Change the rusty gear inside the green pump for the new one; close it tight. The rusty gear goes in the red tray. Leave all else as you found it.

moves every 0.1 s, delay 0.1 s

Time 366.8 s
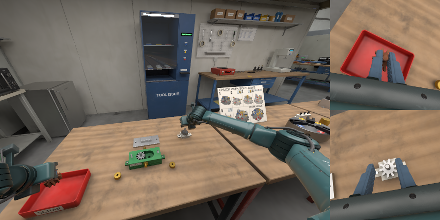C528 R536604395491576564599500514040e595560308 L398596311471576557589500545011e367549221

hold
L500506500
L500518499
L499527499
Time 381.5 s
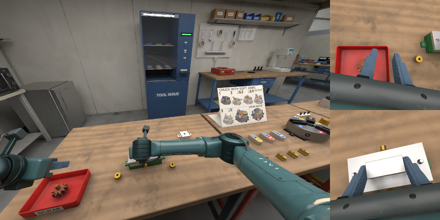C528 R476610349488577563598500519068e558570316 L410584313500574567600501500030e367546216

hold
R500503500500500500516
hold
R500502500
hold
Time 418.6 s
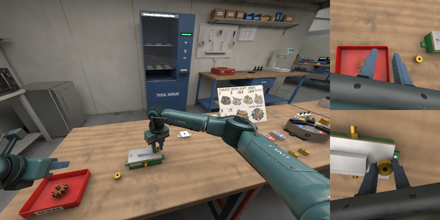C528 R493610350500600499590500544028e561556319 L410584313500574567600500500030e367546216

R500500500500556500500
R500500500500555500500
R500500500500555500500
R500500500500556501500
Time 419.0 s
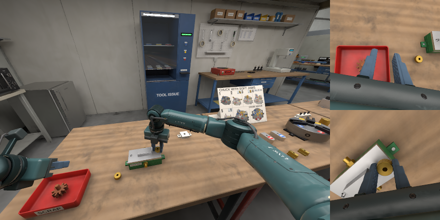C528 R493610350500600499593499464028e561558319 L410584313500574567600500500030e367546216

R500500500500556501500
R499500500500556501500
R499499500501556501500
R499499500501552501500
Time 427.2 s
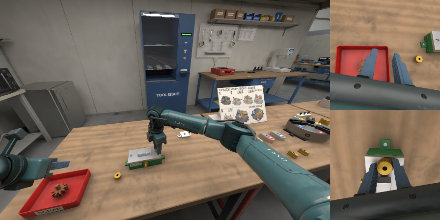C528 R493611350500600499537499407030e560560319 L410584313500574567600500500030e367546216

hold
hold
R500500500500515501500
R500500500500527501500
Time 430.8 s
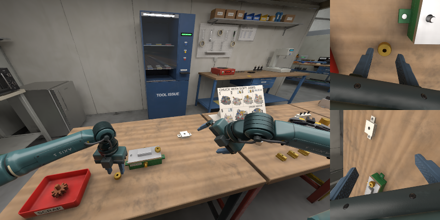C528 R550584342474577559562560449110e629546271 L448614325500600500600500500044e393559275

L499516500500496500500
L499516500500495500500
L500512500500494500500
L500510499500494500500
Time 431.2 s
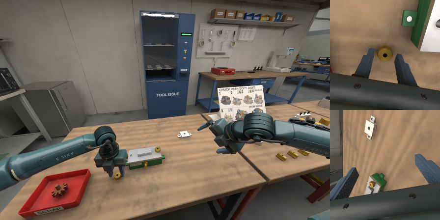C528 R550584342474577559562560449110e629546271 L448619325500600500600500506040e393561275

L500509500500495500500
L499505500
L500502500
hold
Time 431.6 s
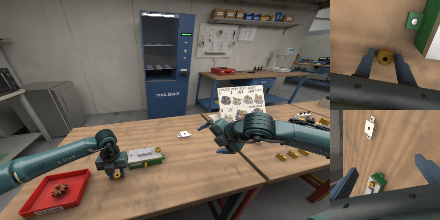C528 R550584342474577559562560449110e629546271 L448622325500600500599500512040e393563274

L500500500500500500460
hold
hold
hold
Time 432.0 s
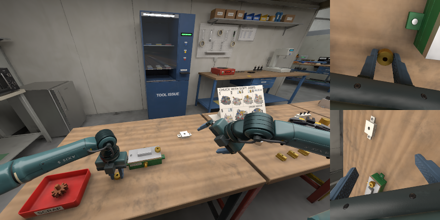C528 R550584342474577559562560449110e629546271 L448622325500600500599500512029e393563274

L500498500500498500500
L500492500500492500500
L500483501500485500500
L500476500500482500500
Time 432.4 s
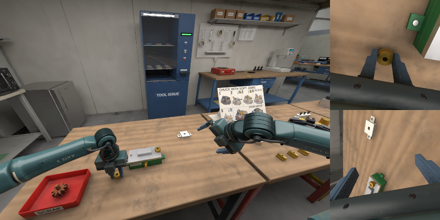C528 R550584342474577559562560449110e629546271 L448620325500600500598500520028e393562274

L501472501500481501500
L502472503500481501500
L505473508500482500500
L509481515499482500500
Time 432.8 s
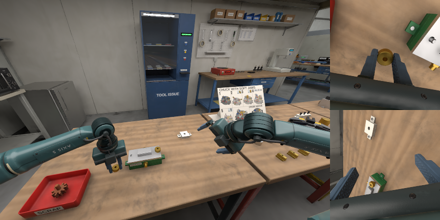C528 R550584342474577559562560449110e629546271 L448608326500600500588500547028e393558276

L513490521500481500500
L515497524500481500500
L515500525500481500500
L514501523500482501500
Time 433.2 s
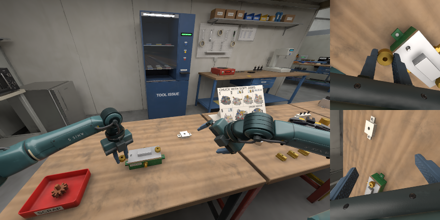C528 R550584342474577559562560449110e629546271 L454604335500600499572500570028e400557282

L513501521501482501500
L510501517501481500500
L507501512500482500500
L503500506500489500500
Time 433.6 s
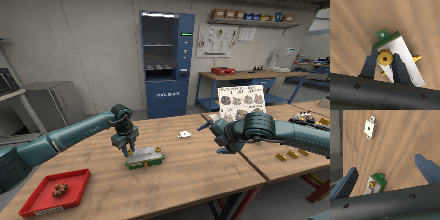C528 R550584342474577559562560449110e629546271 L459605343500600500549500587028e409556287

hold
hold
hold
L500503500
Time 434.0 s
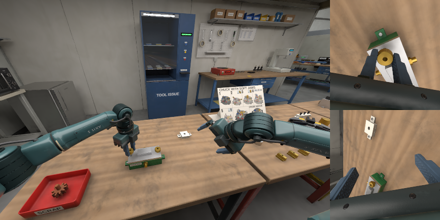C528 R550584342474577559562560449110e629546271 L459605344500600500544500590028e411556288

L500505500
L500506500
L500505500
L500504500
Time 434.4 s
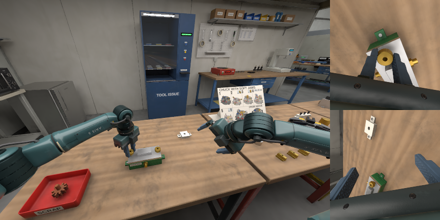C528 R550584342474577559562560449110e629546271 L459607344500600500544500590028e411557288

L499504501501504500500
L499503501500522500500
L499503501500542500500
L499503501501552499500
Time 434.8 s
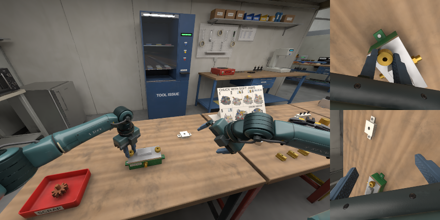C528 R550586345474577559562560449110e628547274 L459609347500600500563501578028e410559291

L499503501501554499500
L499502501500554499500
L499502501500554499500
L499502501501555499500
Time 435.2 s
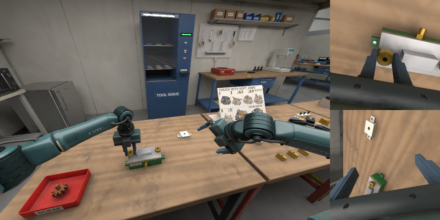C528 R550584342474577559562560449110e629546271 L459608344499600500600501510028e410556288

L499502501501555499500
L499502501500554499500
L499502501500554499500
L499502501500554499500
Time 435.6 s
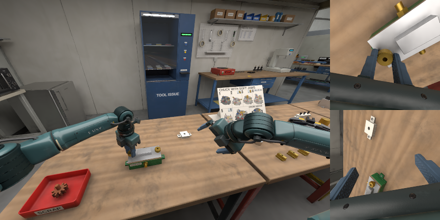C528 R550584342474577559562560449110e629546271 L459608344499600500576501435028e410554289

L499501501500554499500
L499501501500555498500
L499500501500555498500
L499500501500554499500
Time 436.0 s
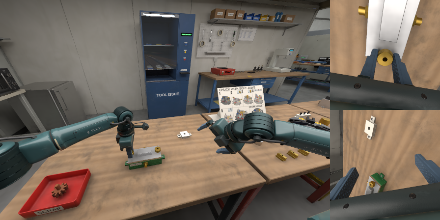C528 R550584342474577559562560449110e629546271 L459608344500600501505501400028e410553288

L499499501500554500500
L499499501500554499500
L499498501500554499500
L500498501500554499500
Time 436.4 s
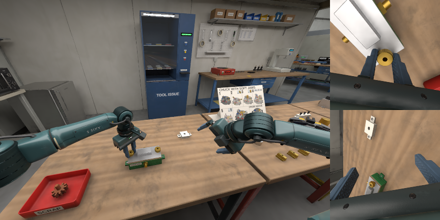C528 R550584342474577559562560449110e629546271 L459608344500600500432500426028e409552288

L500498501500554499500
L500497501500555499500
L500497501500555499500
L500496501500554499500
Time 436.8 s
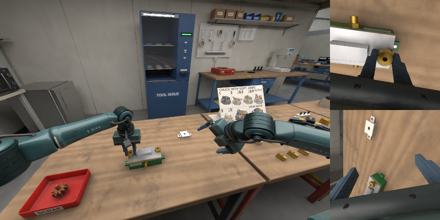C528 R550584342474577559562560449110e629546271 L460608344500600500400500498028e410551288

L500496501500550499500
L500496501500532499500
L500496501500512499500
hold
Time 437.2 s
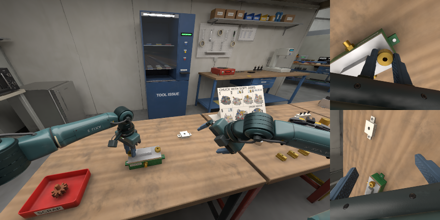C528 R550584342474577559562560449110e629546271 L460608344499600500415499553028e410551289

hold
L500496501500497499510
L500496501500491499508
L500496501500473499500
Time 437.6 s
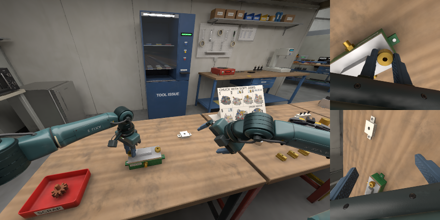C528 R550584342474577559562560449110e629546271 L460607344499600500414500551033e410551289

L500500499500456500500
L500502499500447500500
L500502500500445500500
L500501500499445500500
